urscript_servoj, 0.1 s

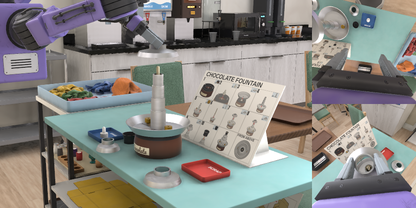R joints 119 55 75 129 -75 -127 -31, 502 -255 401, 61 -45 -64, -59 -80 0, 58. L joints 144 -10 35 60 19 -102 67, 534 -11 462, 0 0 -100, 0 100 0, 94. Torso joints 824. Base. Camera -310 -1543 537, 51 83 -23, 85 -53 0
servoj([2.0749, 0.9630, 1.3072, 2.2496, -1.3096, -2.2090, -0.5475]) # right
rq_move(98) # right
servoj([2.5099, -0.1813, 0.6037, 1.0420, 0.3377, -1.7853, 1.1686]) # left
rq_move(0) # left
set_torso([0.824])
set_base([0.000, 0.000, 0.0000])

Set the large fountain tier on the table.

servoj([2.0979, 0.8192, 1.3102, 2.1490, -1.2445, -2.2195, -0.5034]) # right
rq_move(128) # right
servoj([2.5091, -0.1800, 0.6031, 1.0418, 0.3371, -1.7845, 1.1669]) # left
